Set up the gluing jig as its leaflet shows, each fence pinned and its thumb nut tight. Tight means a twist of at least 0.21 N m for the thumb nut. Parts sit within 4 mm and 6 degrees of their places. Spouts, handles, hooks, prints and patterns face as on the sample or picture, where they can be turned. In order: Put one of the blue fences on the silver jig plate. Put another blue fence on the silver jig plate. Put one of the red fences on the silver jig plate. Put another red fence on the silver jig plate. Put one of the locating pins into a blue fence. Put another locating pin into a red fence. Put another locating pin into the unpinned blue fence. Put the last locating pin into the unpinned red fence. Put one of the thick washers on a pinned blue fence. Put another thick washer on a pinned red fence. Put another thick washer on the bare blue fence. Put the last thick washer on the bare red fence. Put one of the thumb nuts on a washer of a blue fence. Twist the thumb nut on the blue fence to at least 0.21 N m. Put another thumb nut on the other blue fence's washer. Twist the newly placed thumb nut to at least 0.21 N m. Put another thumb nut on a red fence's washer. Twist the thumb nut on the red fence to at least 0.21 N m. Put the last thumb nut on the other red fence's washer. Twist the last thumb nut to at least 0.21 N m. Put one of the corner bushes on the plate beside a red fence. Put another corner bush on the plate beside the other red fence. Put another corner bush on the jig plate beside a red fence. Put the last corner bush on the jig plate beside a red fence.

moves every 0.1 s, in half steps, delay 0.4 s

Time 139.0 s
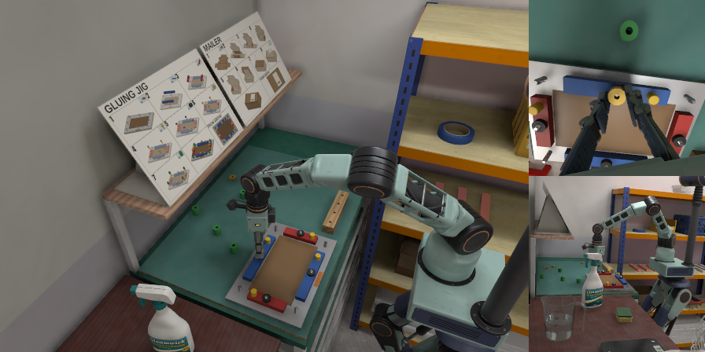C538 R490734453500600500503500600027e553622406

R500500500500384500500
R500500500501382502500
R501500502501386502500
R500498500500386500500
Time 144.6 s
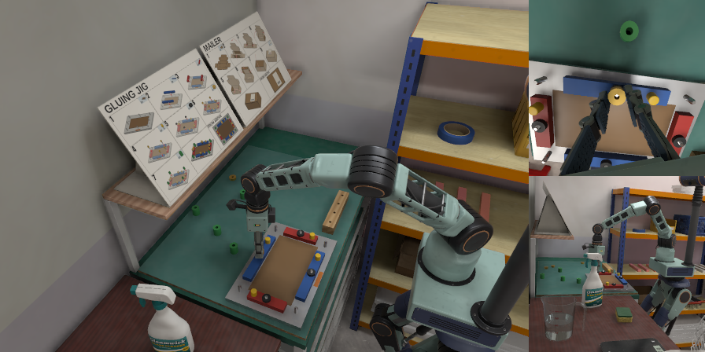C538 R490734453500600501503499600027e553622406

R501500502
hold
hold
hold
hold
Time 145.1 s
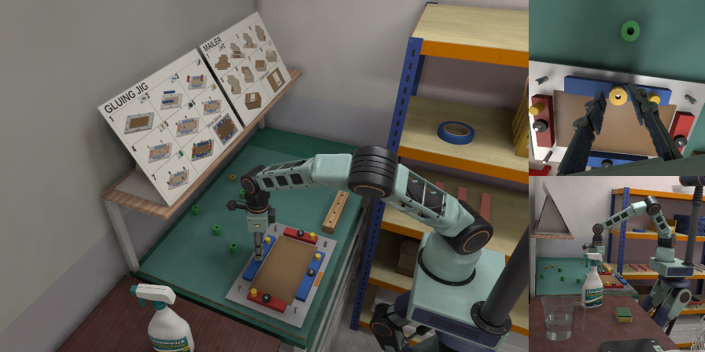C538 R490734452500600501503499600046e553622406

R502480504499498498500
R501462513499492498500
R505462548500470496500
R511474585502446490500
R514486607503434486500
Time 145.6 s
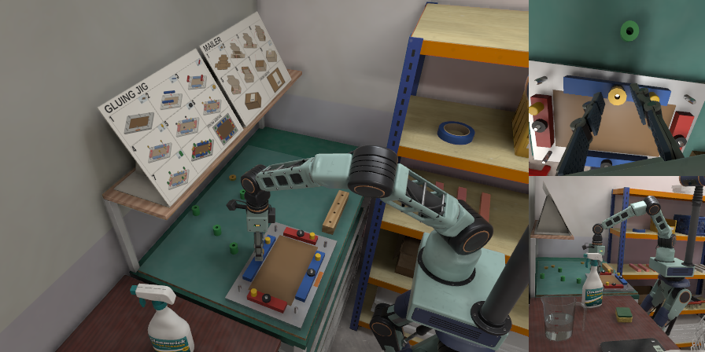C538 R490734453500600501503499600046e553622406

R516492617504426485500
R513498616508426488500
R512498619510424489500
R511498615513424490500
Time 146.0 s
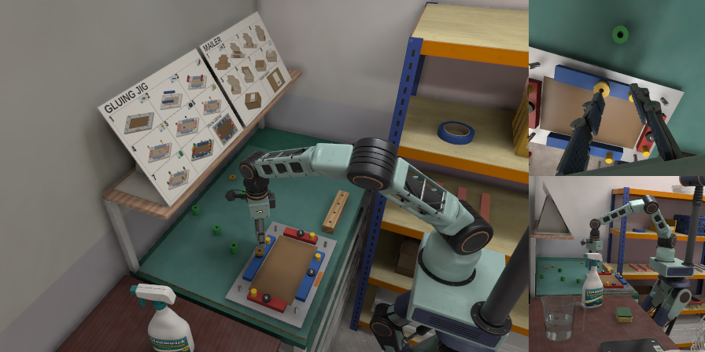C538 R491727462504600501481499598046e553621413

R508498619514422492500e497512543
R504500616515424494500
R503504618517424495500
R496504615520424496500
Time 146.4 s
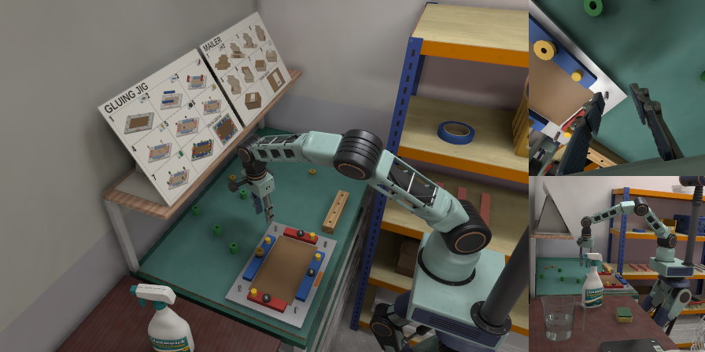C538 R494726488511599510432500573046e549625427

R490506613522424499500
R481510613520424502500
R474512611519426505500
R463516610521428508500
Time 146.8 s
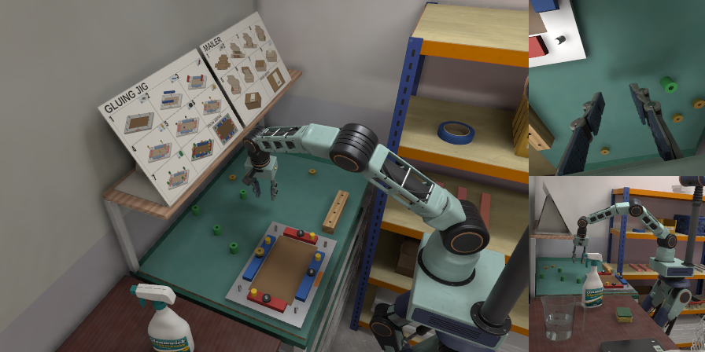C538 R495726514506596526403500524046e549627438

R456522604520430511500
R453524599517434514500
R459522587515444513500
R472518562510460513500
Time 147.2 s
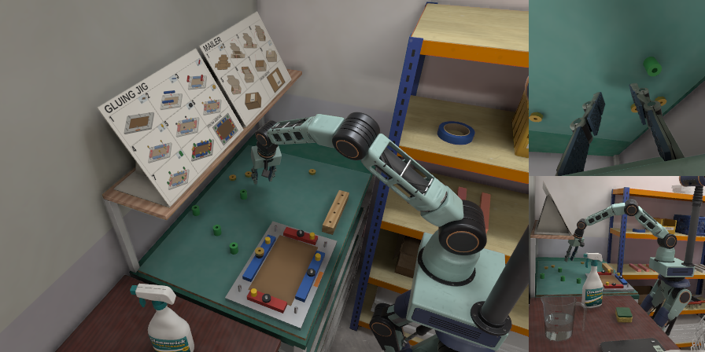C538 R492728538488592538405501468046e554628452

R482518534506476508500
R490512513
hold
R499498498501500502500
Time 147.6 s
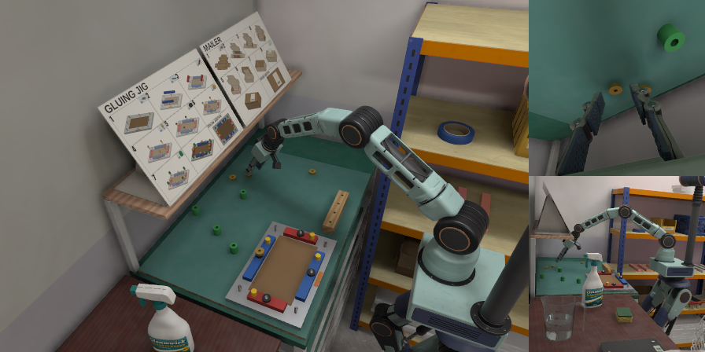C538 R483733559463585537431501428046e563636475

hold
R500500500
hold
hold
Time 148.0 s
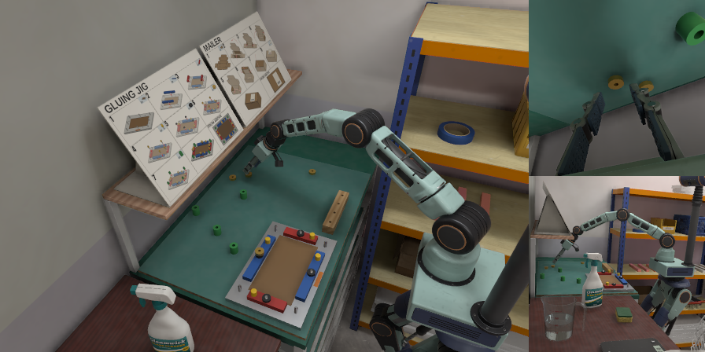C538 R480736564456583534439501421046e566641481

R499502498
hold
hold
hold
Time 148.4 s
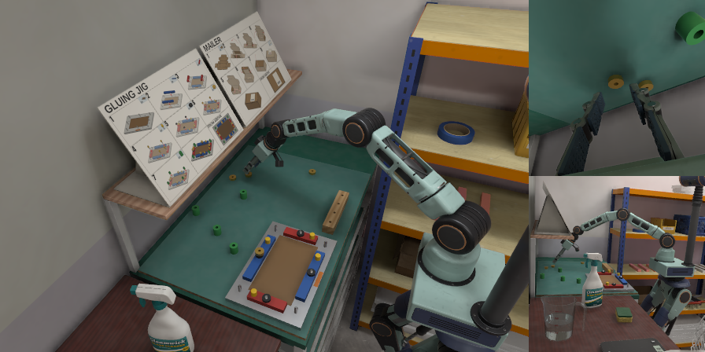C538 R480736564456583535439500421046e566641481

R493518503
R486534508
R485538511
R491530508
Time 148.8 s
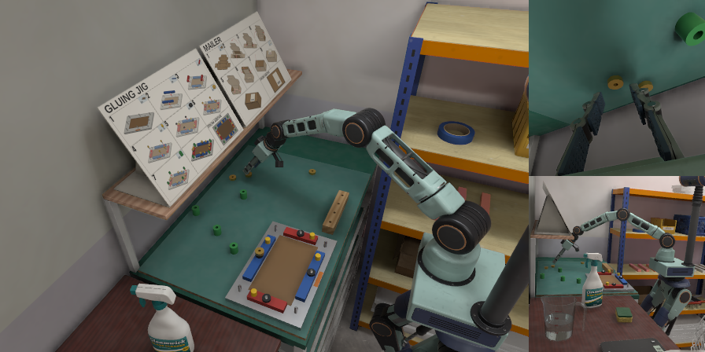C538 R480736564456583534439500421046e566641481

R495518504
hold
hold
hold
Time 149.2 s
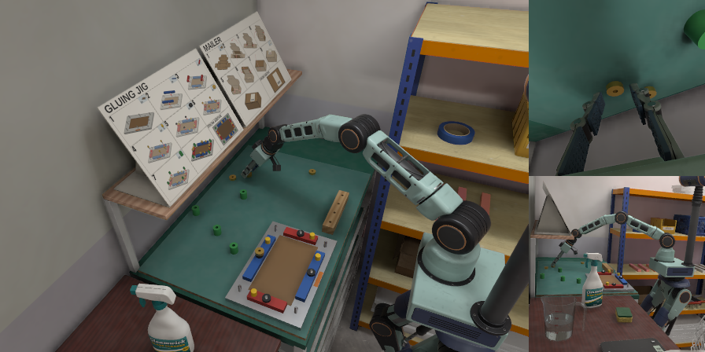C538 R478742565456583534439500421046e564646483

hold
hold
R500498500
R501498502
hold
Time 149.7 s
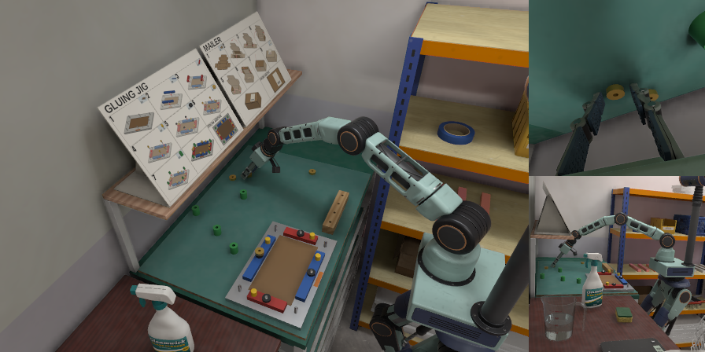C538 R477744566456583534439500421046e563649483

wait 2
R500500500500500500460
R500500500500500500460
R500500500500500500460
R500500500500500500460
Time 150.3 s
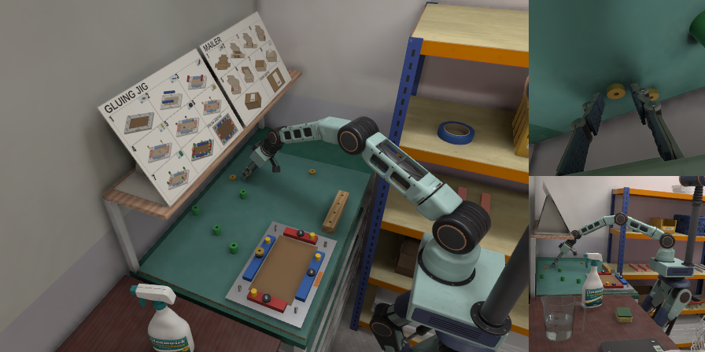C538 R478744566456583534439500421046e564648484

hold
hold
hold
hold
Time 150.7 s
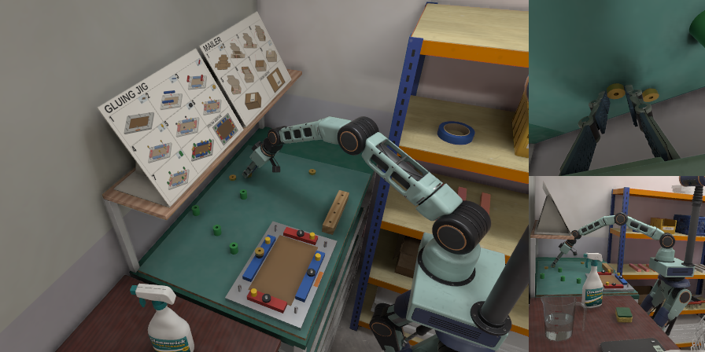C538 R478744566456583534439500421027e564648484

R508484488500496500500
R519472472500492500500
R530468443498482501500
R538476416497472499500
R542482401500466500500
R544486391500462500500
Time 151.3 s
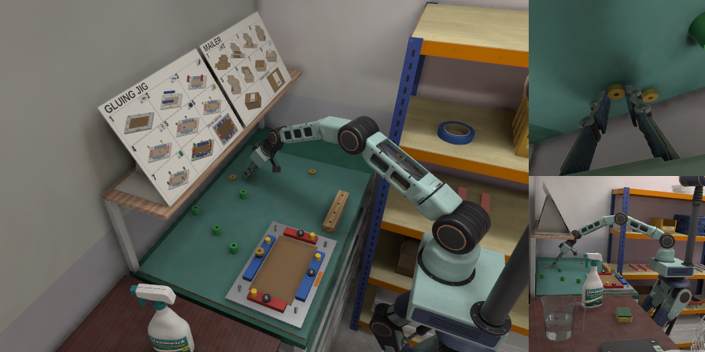C538 R478743565455583534440500420027e564647483

R545488389499462498500
R544488391497460499500
R544488391497460499500
R543488392497462499500
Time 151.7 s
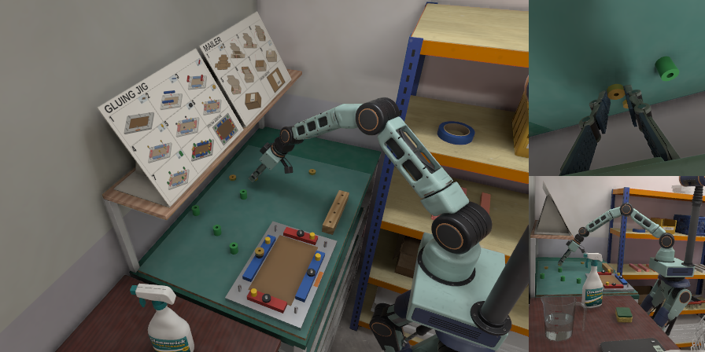C538 R486737549450582526455501411027e577630483

R543488388499460498500
R542488390499460498500
R544488391497460499500
R543488392497460499500
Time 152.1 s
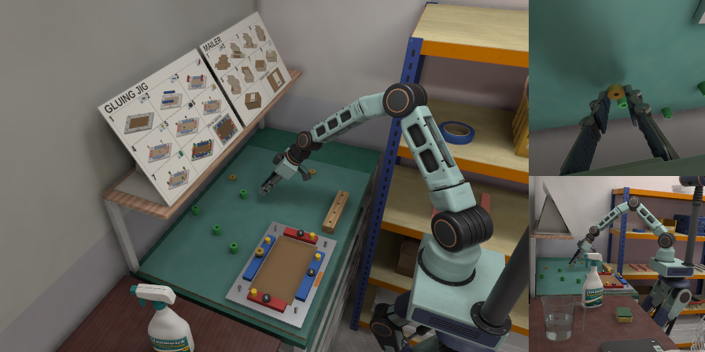C538 R496734526445582511482501402027e593620483

R543488392497462499500
R542490390497462499500
R542490390497460499500
R540488391498460501500
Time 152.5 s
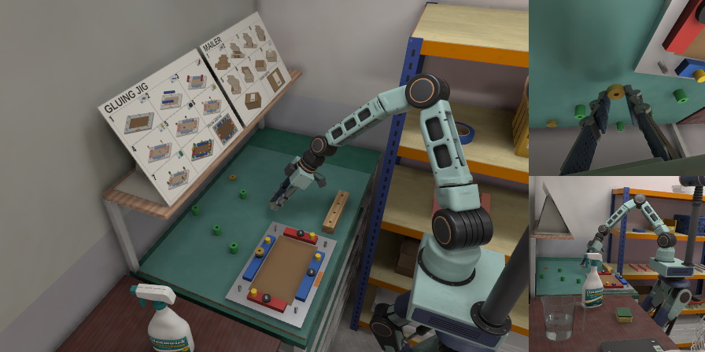C538 R505731502444583495510501401027e606614482

R540486391498462501500
R540486391499462498500
R540488391499462498500
R537492395497462499500
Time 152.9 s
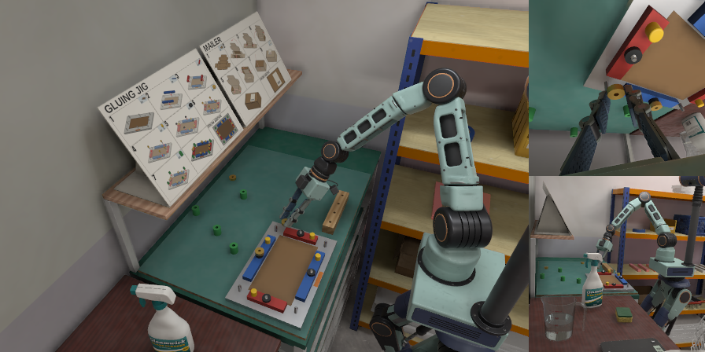C538 R515728478448583479538501407027e615611479

R538498401497464499500
R531506415498470501500
R520516441498480501500
R512522468497488499500
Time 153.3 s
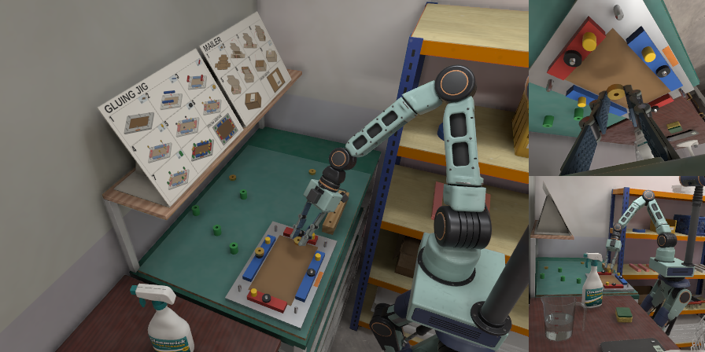C538 R523725455456583466562501422027e619608476

R504514489
hold
R500500500502500499500
hold
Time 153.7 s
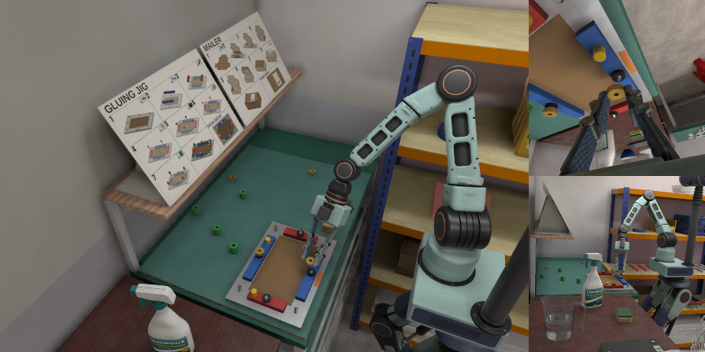C538 R530727436464583457578501437027e619608476

hold
R500506500
R500514500500502500500
R500516500
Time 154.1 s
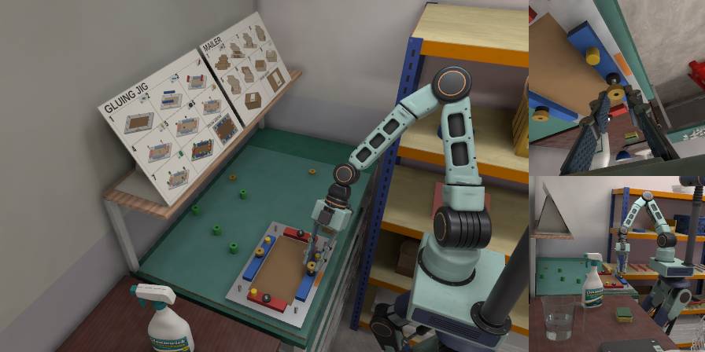C538 R531728435466583456579500439027e617609477

R500514500
hold
hold
R500506500500500500511
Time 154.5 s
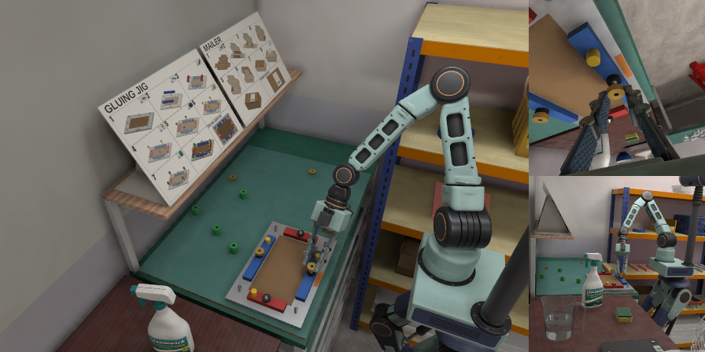C538 R531730435466583456579500439027e616609478

hold
hold
hold
hold
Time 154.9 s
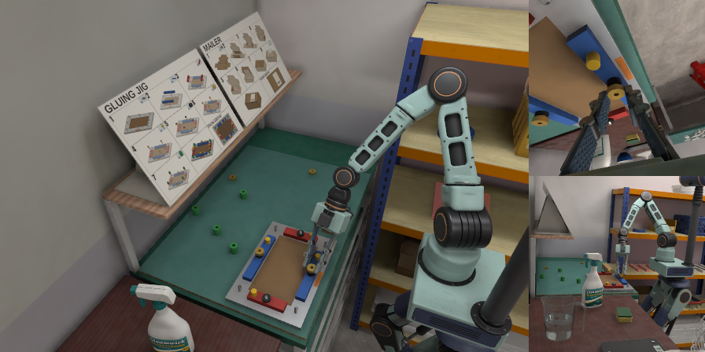C538 R531731435466583456579500438027e615610479

hold
hold
hold
R500500500500498500500
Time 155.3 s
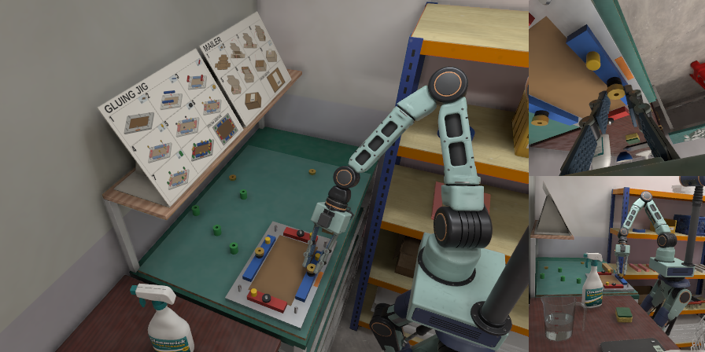C538 R531731435465583456579500438028e616610479

R498498501506484498500
R498498501510466493500
R496496500516448491500
R496496500520436491500
